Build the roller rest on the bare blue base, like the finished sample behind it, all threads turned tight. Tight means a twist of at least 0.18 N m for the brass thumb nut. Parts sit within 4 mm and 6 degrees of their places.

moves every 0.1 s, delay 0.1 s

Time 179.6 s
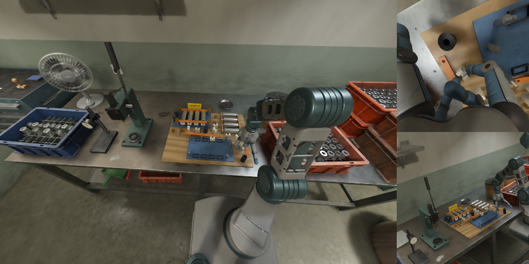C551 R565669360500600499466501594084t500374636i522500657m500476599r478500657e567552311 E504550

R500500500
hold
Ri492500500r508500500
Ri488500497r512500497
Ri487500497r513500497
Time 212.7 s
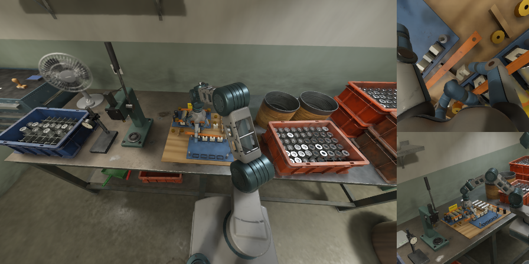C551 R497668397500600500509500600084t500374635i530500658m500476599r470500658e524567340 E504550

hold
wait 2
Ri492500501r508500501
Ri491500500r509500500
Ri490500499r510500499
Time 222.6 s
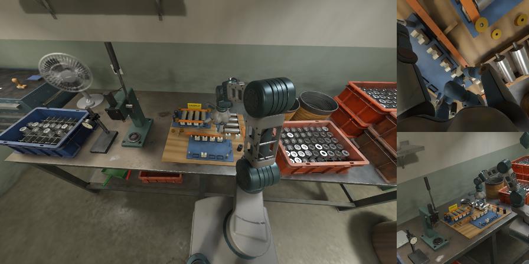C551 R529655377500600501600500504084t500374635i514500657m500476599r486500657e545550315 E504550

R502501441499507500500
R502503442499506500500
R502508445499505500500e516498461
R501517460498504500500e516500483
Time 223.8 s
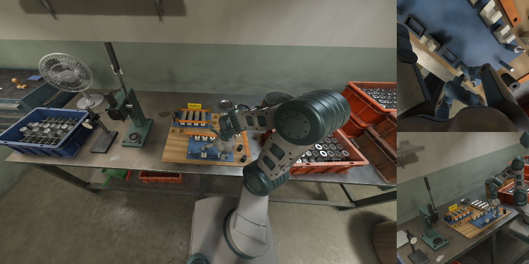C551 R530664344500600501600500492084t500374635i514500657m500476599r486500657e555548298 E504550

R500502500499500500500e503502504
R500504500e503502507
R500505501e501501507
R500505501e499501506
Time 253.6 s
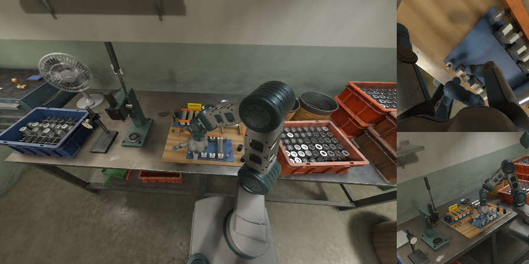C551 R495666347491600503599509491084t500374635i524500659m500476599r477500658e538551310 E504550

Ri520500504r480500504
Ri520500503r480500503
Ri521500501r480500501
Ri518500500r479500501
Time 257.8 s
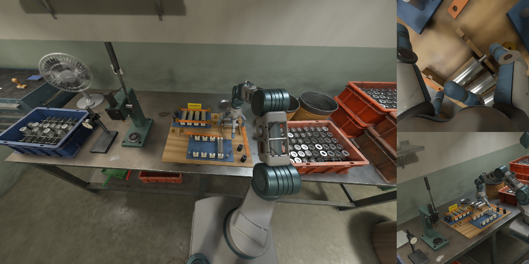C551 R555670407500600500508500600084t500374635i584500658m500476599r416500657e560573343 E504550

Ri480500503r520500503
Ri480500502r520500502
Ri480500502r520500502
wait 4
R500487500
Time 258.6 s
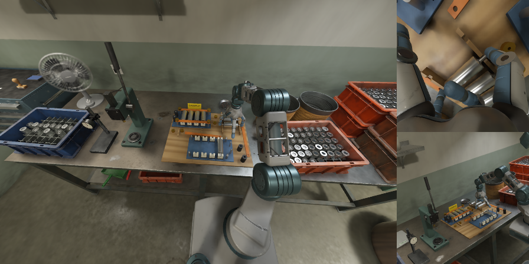C551 R555670407500600500508500600084t500374635i575500660m500476599r425500659e560573343 E504550

R499474498500498500500
R492465489500489500500
R483465478500479500500
R476477469500472500500
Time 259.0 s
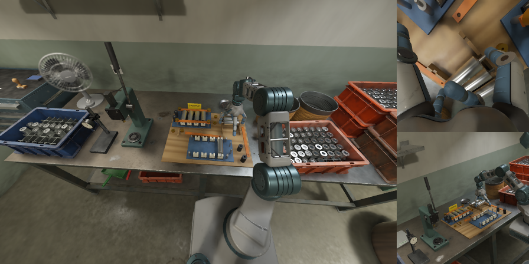C551 R553660404500600500497500600084t500374635i575500660m500476599r425500660e559566336 E504550

R473491463500468500500
R473499463499465500500
R475499465499465500500
R475499467499465500500
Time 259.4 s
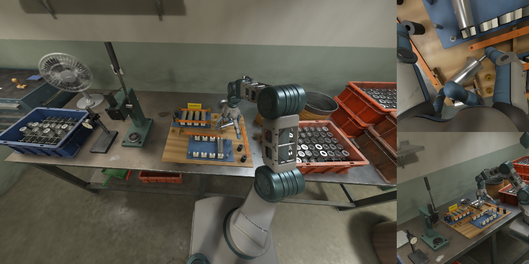C551 R543656391500600500457499590084t500374635i575500660m500476599r425500660e558560327 E504550

R475499467500465500500
R474499467500465500500
R474499465499466500500
R472499462499466500500
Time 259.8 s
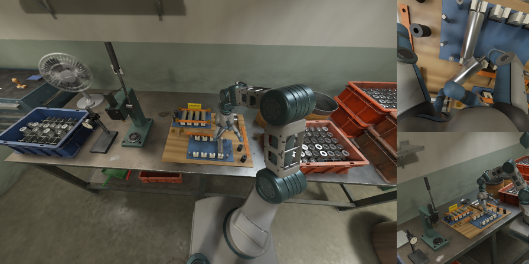C551 R532656377500600501417499556084t500374635i575500660m500476599r425500660e556556318 E504550

R471501461500468500500
R478509470500476500500
R486517482499485500500e495504499
R494515492499493500500
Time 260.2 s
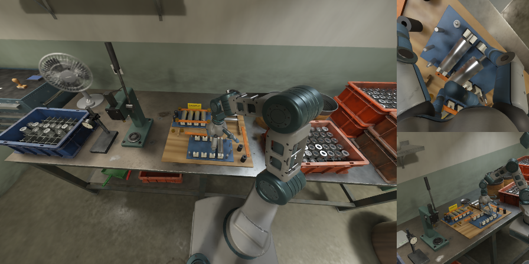C550 R521659361500600501401500512084t500374635i575500660m500476599r425500660e553554311 E504550

R499506497
R500501500
hold
R500500500
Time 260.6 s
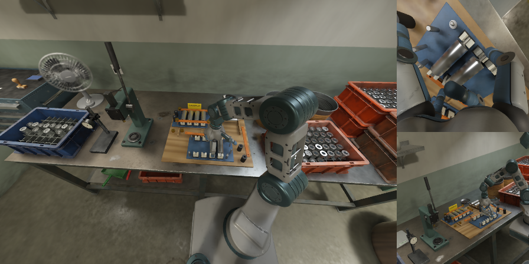C551 R520662360500600500400500508084t500374635i575500660m500476599r425500660e552554311 E504550

hold
hold
hold
R500500500500501500500
R499501500
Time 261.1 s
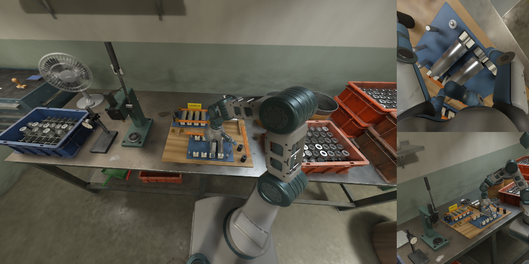C551 R520662360500600500400500508084t500374635i575500660m500476599r425500660e552554311 E504550

R499502500501501500500
R500503500
R500504499
R500505499
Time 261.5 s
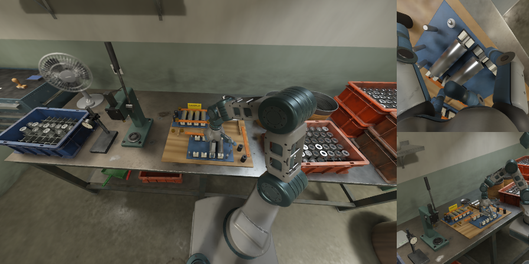C551 R519663360500600501400500510084t500374635i575500660m500476599r425500660e552555311 E504550

R500506500
R500506500
R500504500
hold
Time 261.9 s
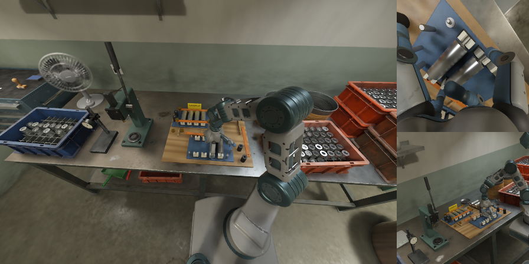C551 R519666360500600501400500510084t500374635i575500660m500476599r425500660e551555313 E504550

hold
hold
Ri506500500r494500500
Ri505500500r495500500
hold
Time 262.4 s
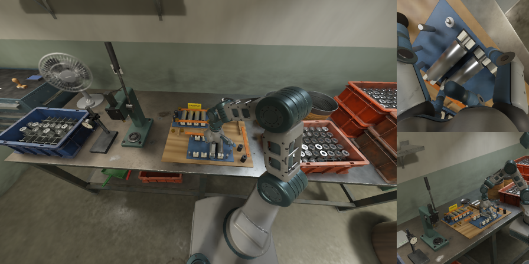C551 R519666360500600501400500510084t500374635i577500660m500476599r423500660e551555313 E504550

Ri506500500r494500500
Ri506500499r494500499
Ri505500498r495500498
hold
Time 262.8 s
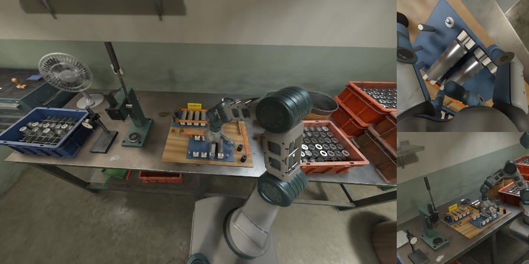C551 R519666360500600501400500510084t500374635i583500660m500476599r417500659e551555313 E504550

hold
hold
R501488501500503500500
R504475506500507500500
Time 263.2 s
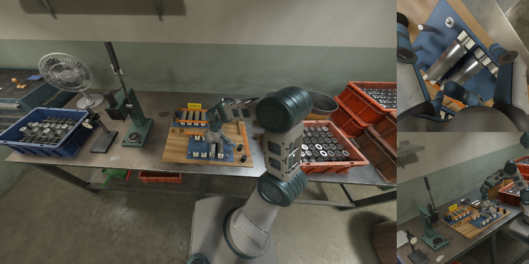C551 R519666360500600501400500510084t500374635i585500658m500476599r415500658e551555313 E504550

R512473520500514500500
R521479534499522500500
R526489543499528500500
R527496545500531500500
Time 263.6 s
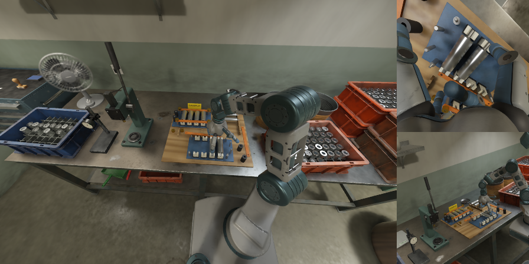C551 R526655370500600500406500535084t500374635i585500658m500476599r415500658e554555315 E504550

R527500544500533500500
R526500542500533500500
R525500541501533500500
R524500540501532500500
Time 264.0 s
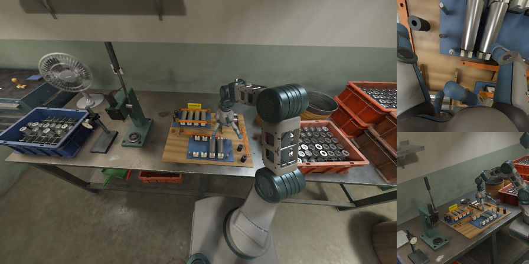C551 R537655388500600499433500575084t500374635i585500658m500476599r415500658e555560327 E504550

R525500541500532500500
R526501543500532500500
R528501545501532499500
R528503545501530499500
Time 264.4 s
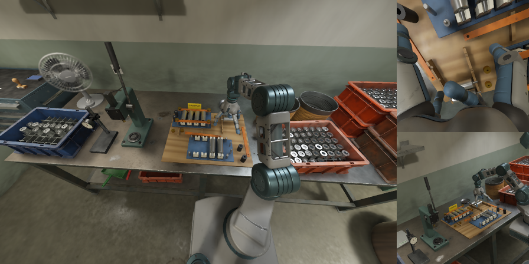C551 R548655406500600499476501597084t500374635i585500658m500476599r415500658e556569341 E504550

R522512537501523500500
R515520525501516500500
R507516512501508499500
R501508504
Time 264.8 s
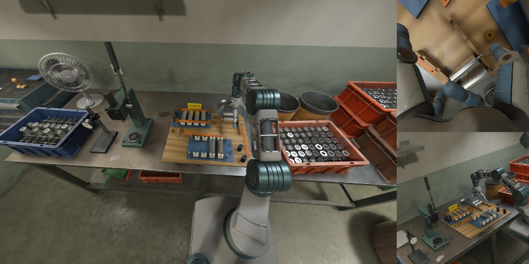C551 R557661420500600499507501600084t500374635i585500658m500476599r415500658e557579350 E504550

R499503500501500500500
hold
hold
hold
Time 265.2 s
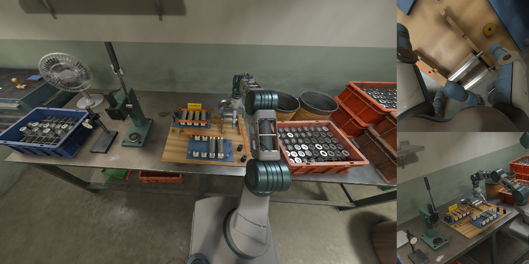C551 R557662420500600499508501600084t500374635i585500658m500476599r415500658e557580351 E504550

hold
hold
R500510500e503506501
R499519500
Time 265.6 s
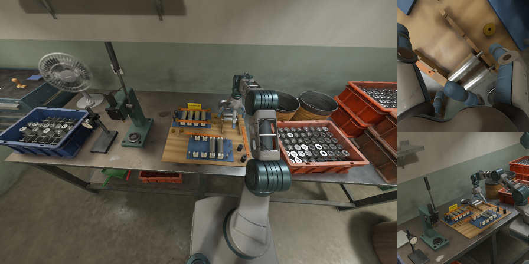C551 R557664420500600500508500600084t500374635i585500658m500476599r415500658e558580351 E504550

R500520500
R499515500
R500508500
hold
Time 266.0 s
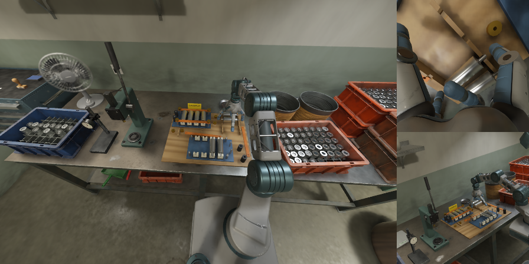C551 R556670420500600500508500600084t500374635i585500658m500476599r415500658e558583352 E504550

hold
hold
Ri495500500r506500500
Ri480500504r520500504
Ri480500504r520500504
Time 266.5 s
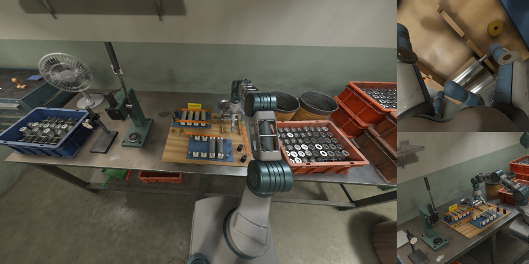C551 R556670420500600500508500600084t500374635i583500658m500476599r418500658e558583352 E504550

Ri480500503r520500503
Ri480500502r520500502
Ri480500502
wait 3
R499486500500498500500
R498472497500495500500
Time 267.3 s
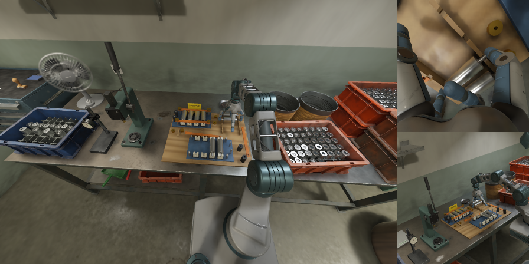C551 R556670420500600500508500600084t500374635i575500660m500476599r425500660e558583352 E504550

R490461487501488500500
R480460475500480500500
R469473463500472500500
R463489456499468500500
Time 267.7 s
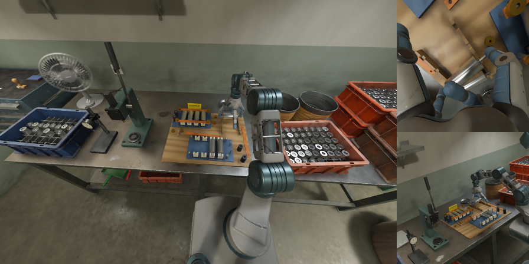C551 R552657415500600500490500600084t500374635i575500661m500476599r425500660e557574345 E504550

R462498453499465500500
R462499453499464500500
R462499453499464500500
R462499454499464500500
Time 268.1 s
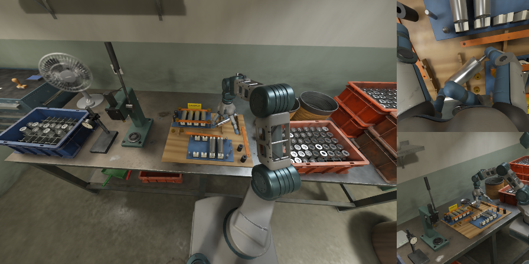C551 R534654393500600501438500578084t500374635i575500661m500476599r425500660e552560327 E504550

R462499454499464500500
R462499453499465500500e495492474
R462500452499468500500e494493476
R464504455499472501500
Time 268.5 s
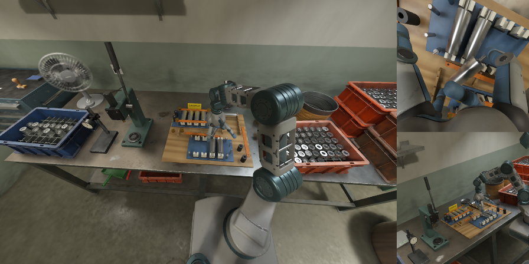C551 R520654376501600500409500542084t500374635i575500661m500476599r425500660e550557319 E504550

R472513467499479501500
R483521480499486500500
R494517491500493500500
R498508498
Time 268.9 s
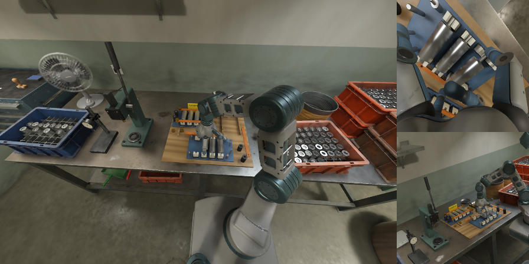C551 R508660361500600500400500509084t500374635i575500661m500476599r425500660e545556314 E504550

R500501500
hold
R501500500
hold
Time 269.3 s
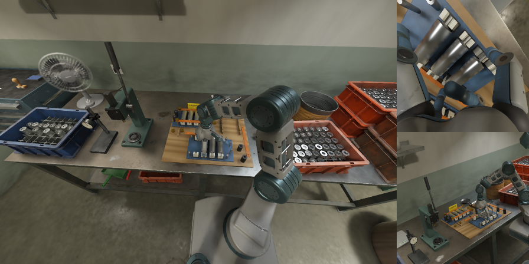C551 R508662361500600500400500508084t500374635i575500661m500476599r425500660e545556314 E504550

hold
hold
R500500500500501500500
hold
R499502500
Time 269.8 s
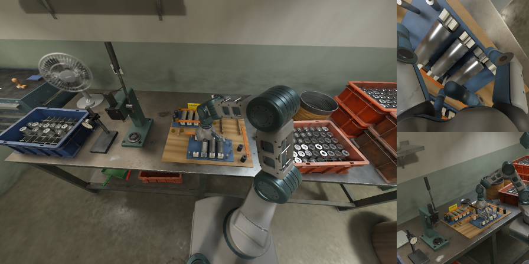C551 R508662361500600500400500509084t500374635i575500661m500476599r425500660e545556314 E504550

R499503500
R500504500
R501505500
R501507500
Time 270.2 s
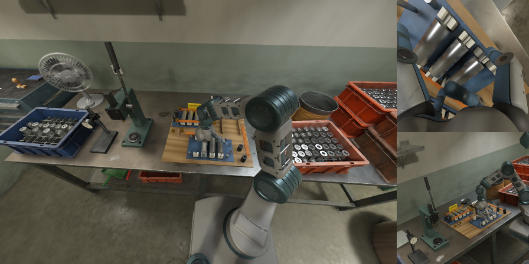C551 R507664361500600500400500509084t500374635i575500661m500476599r425500660e544556315 E504550

R500507500
hold
hold
R500499500
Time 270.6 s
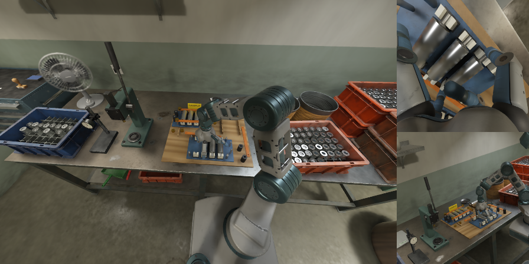C551 R508666361500600500400500509084t500374635i575500661m500476599r425500660e544557316 E504550

hold
Ri506500500r494500500
Ri505500500r495500500
hold
R500501500i507500499r493500499
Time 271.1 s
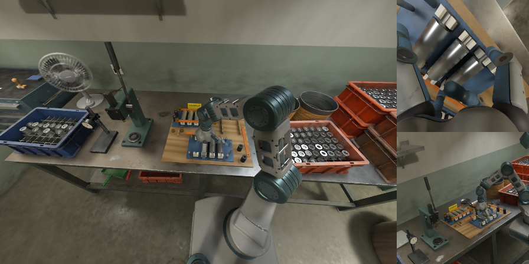C551 R507666361500600500400500509084t500374635i579500661m500476599r422500660e544557316 E504550

R500501500i506500498r494500498
hold
Ri502500498
Rr499500499
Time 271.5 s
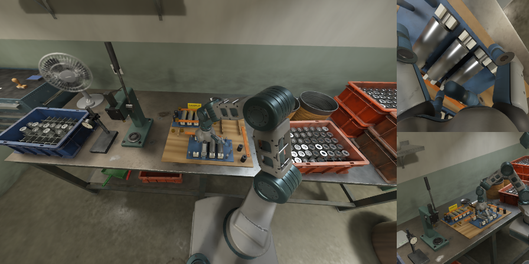C551 R507666361500600500400500509084t500374635i584500659m500476599r416500659e544557316 E504550

hold
hold
R501487501500502500500
R503475505500505500500
R512473517500511500500
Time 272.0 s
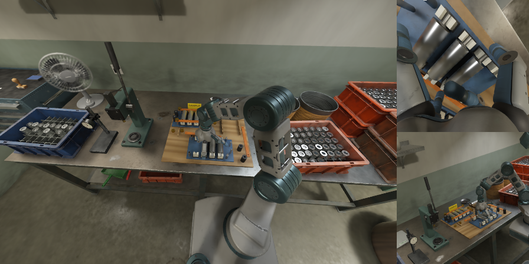C551 R508663361500600500401500511084t500374635i585500658m500476599r415500658e545556314 E504550

R522479531500517500500
R529488542500523500500
R532496546500526500500
R532500548500529500500
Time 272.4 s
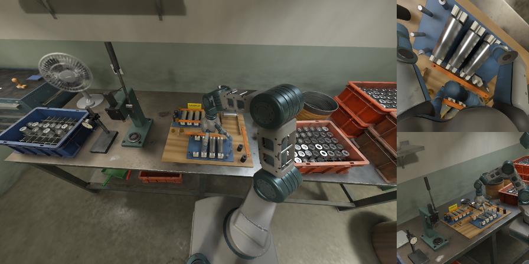C551 R516655373500600500406500533084t500374635i585500658m500476599r415500658e548556318 E504550

R532501547500530500500
R532500546501531500500
R532500545501532499500
R531500545501532499500
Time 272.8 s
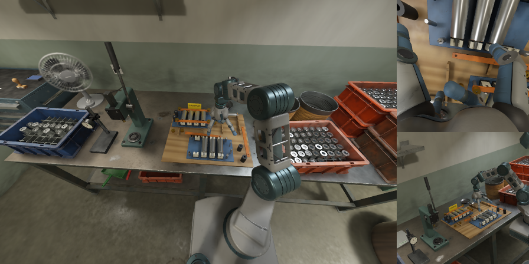C551 R531655395500600500433500575084t500374635i585500658m500476599r415500658e551564333 E504550

R531501546501531500500
R532500547501530500500e507528532
R532500547501529500500
R530501546501526500500
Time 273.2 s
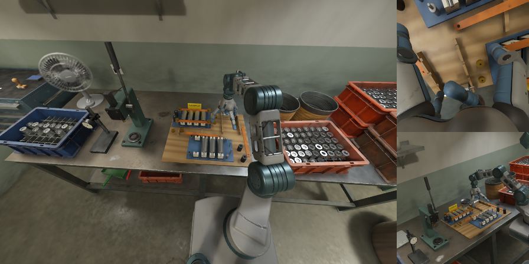C551 R543655412500600500469501595084t500374635i585500658m500476599r415500658e553572344 E504550

R528502544501522500500
R523510535501517500500
R516519525501513499500
R508517514501507499500
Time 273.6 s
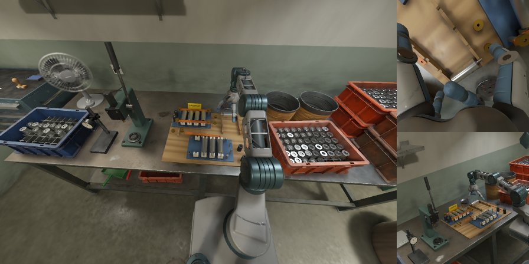C551 R555657430500600499502501600084t500374635i585500658m500476599r415500658e554591358 E504550

R501509506
R500503501
hold
hold
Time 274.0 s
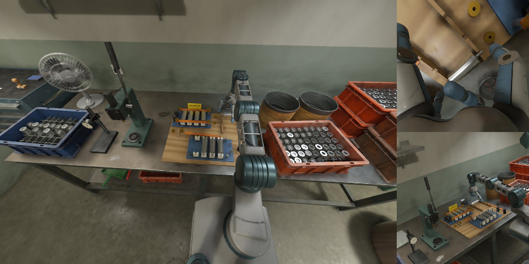C551 R557662433500600500509500600084t500374635i585500658m500476599r415500658e552600362 E504550

hold
hold
hold
R500510500
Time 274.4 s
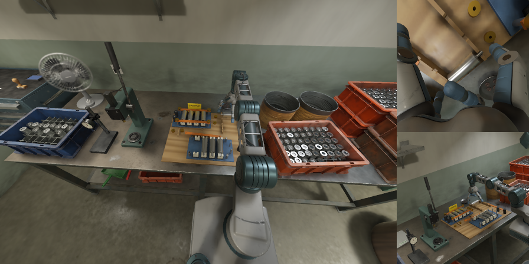C551 R557662433501600500508500600084t500374635i585500658m500476599r415500658e552600361 E504550

R500519500501499501500
R500520500
R501514500
R500508500
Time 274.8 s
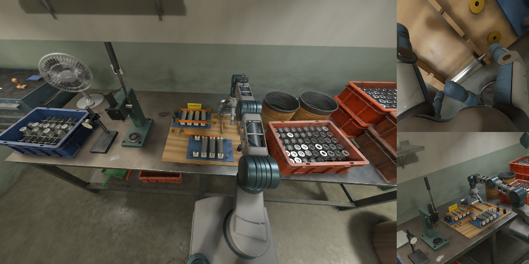C551 R557669433500600501507499600084t500374635i585500658m500476599r415500658e554599361 E504550

R500503500
hold
hold
Ri495500500r505500500
Ri480500504r520500504
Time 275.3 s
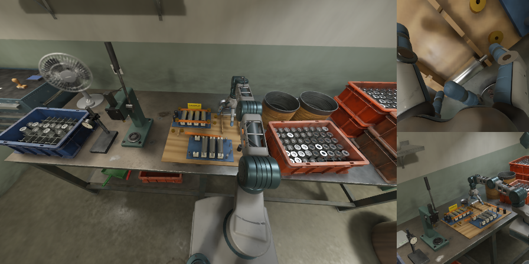C551 R557670433500600501508499600084t500374635i585500658m500476599r415500658e554599361 E504550

Ri480500504r520500504
Ri480500503r520500503
Ri480500502r520500502
Ri480500502
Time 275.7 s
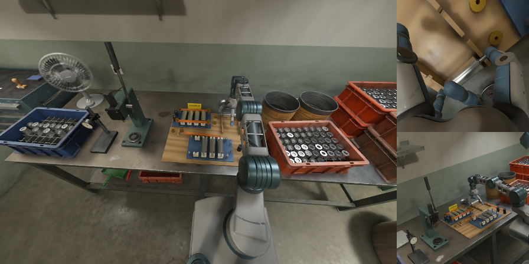C551 R557670433500600501507499600084t500374635i575500661m500476599r425500660e554599361 E504550

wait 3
R499487500500501500500
R498473499500503500500
R493460492500508500500
R486457483499514500500
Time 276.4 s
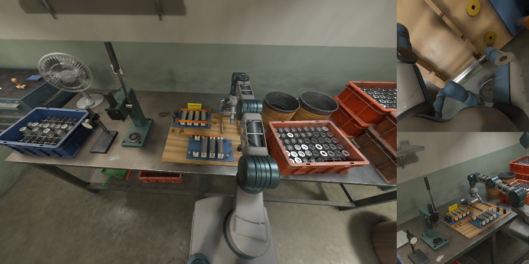C551 R556661432500600501513499599084t500374635i575500661m500476599r425500660e553594359 E504550

R476468471499519500500
R466484461500522500500
R463494455500525500500
R463498454499527501500
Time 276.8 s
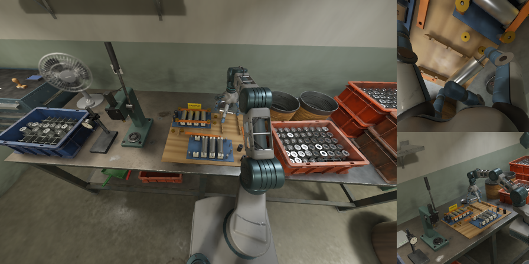C551 R543652418500600501544499590084t500374635i575500661m500476599r425500660e549572347 E504550

R463500454499528501500
R462500454499529501500
R462499454499530500500
R462499455499530500500
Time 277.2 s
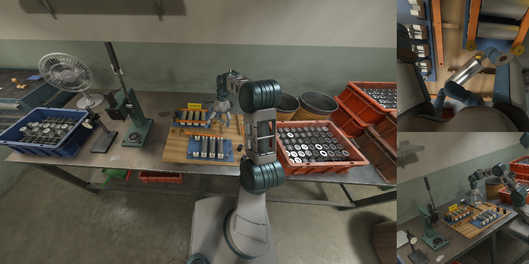C551 R527652398500600501577499563084t500374635i575500661m500476599r425500660e543560333 E504550

R462499456499530501500
R462499456499529501500
R462499456499527501500
R462500456499526500500
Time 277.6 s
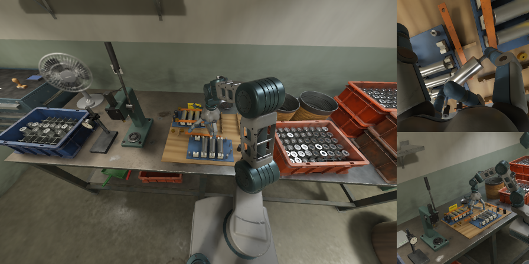C551 R511652380500600501597500526084t500374635i575500661m500476599r425500660e537553321 E504550

R463503456499523500500
R466509460499520500500
R476518472499515500500
R487523485499510501500
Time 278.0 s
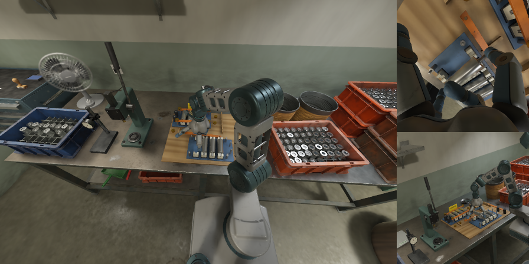C550 R497657364501600501600499496084t500374635i575500661m500476599r425500660e531551314 E504550

R496518494499505501500
R499508498
hold
hold
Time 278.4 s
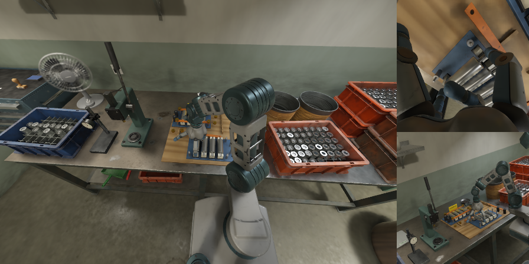C551 R495662362500600500600500492084t500374635i575500661m500476599r425500660e528552316 E504550

R501499501
hold
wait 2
R500501500
R500503499501500500500
